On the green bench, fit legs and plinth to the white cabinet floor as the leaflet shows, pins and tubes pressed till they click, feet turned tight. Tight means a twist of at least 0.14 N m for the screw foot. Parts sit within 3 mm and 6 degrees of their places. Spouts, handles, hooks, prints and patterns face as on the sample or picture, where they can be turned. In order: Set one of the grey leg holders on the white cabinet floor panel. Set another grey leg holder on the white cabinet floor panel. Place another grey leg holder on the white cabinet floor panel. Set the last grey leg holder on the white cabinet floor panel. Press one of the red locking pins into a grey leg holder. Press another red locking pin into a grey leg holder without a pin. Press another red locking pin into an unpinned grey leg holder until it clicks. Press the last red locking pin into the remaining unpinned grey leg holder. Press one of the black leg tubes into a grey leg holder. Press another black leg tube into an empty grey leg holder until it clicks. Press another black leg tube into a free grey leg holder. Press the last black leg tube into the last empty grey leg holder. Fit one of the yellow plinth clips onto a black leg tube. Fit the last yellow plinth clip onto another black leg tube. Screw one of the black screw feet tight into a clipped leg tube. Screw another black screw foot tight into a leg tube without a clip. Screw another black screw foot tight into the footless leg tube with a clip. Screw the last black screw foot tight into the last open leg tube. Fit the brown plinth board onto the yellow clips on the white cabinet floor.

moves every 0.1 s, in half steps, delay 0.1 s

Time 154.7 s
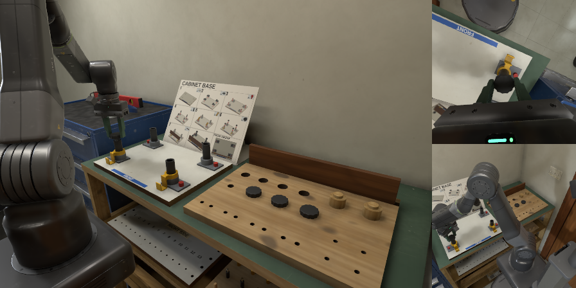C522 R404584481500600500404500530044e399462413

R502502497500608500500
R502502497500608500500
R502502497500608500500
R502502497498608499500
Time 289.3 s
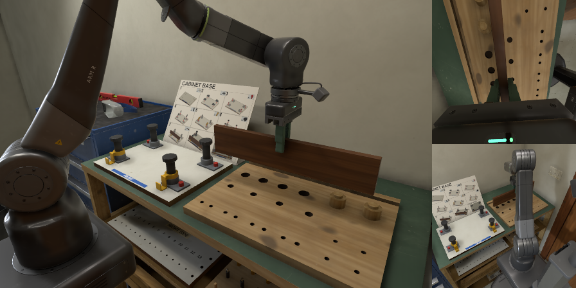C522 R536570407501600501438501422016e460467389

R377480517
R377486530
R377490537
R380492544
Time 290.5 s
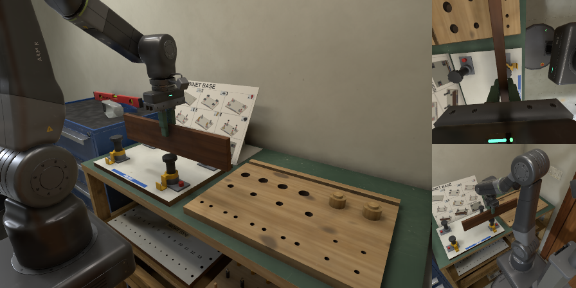C522 R463566432501600500436500423016e414451376

R386496553
R389496551
R396498546
R417498537499502502500
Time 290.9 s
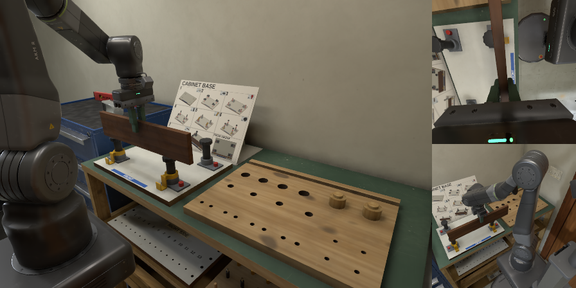C522 R438566443501600500436501423016e410451375

R445498525
R473498513502500501500
R491496506
hold
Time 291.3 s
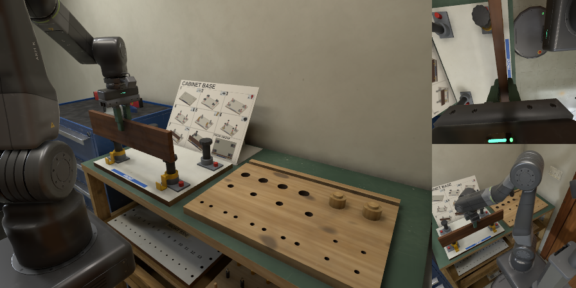C522 R425566449500600500436500424016e408451377

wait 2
R501498498
R504498498
R504500498
hold
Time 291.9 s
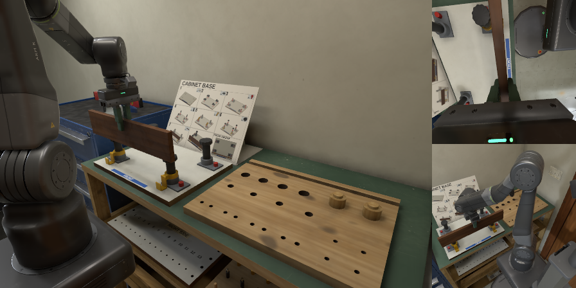C522 R425566449500600500436500423016e408451377

R501498498
R501496498
hold
R501504498
R500522497
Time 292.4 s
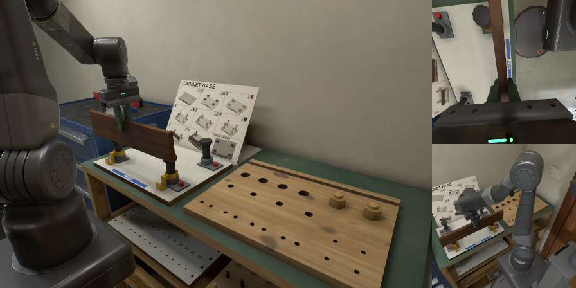C522 R425566449500600500436500423016e408451378

R500542497
R500558497
R500562497
R500548497
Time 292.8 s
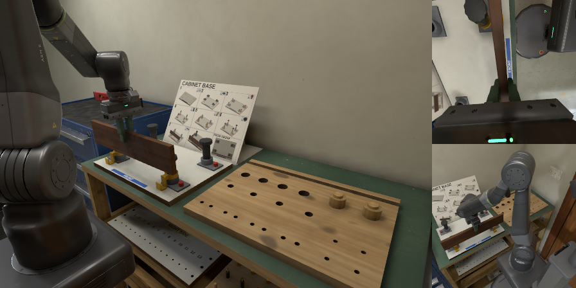C522 R425578448500600500436500423016e408452385

R501532498
R501522498
R501516498
R502514501
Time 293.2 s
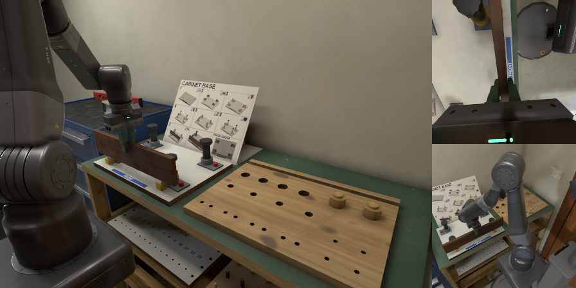C522 R425585449500600500436500424016e408454393

R503514500
R501516498
R500518497
R501524498
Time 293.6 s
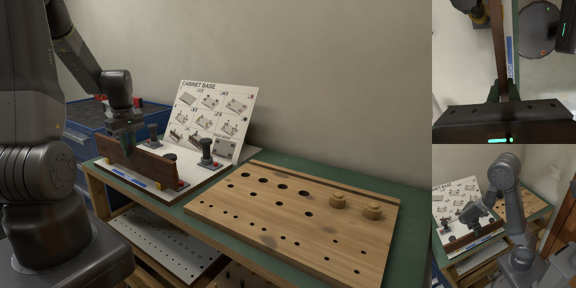C522 R426589449500600500436500423016e409455397

R501528498
R501530498
R501528498
hold
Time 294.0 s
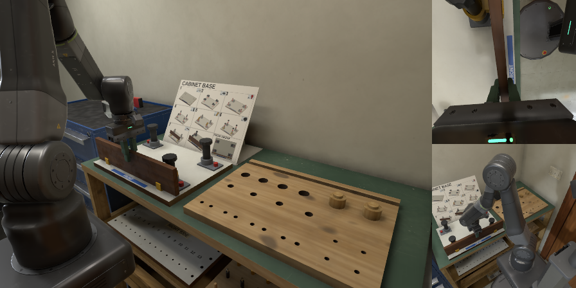C522 R426593449500600501436500423016e409457401

hold
R501508498
R501502498497500500517
R501500498
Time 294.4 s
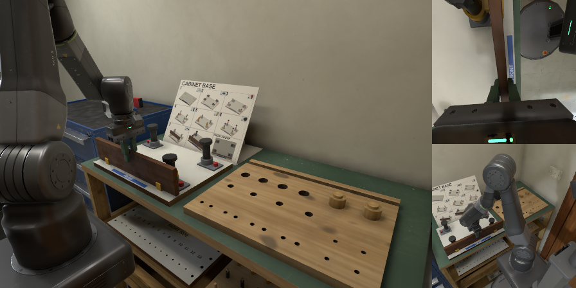C522 R426593449500600501436501423016e409457401

hold
hold
R500500497500500500500
hold
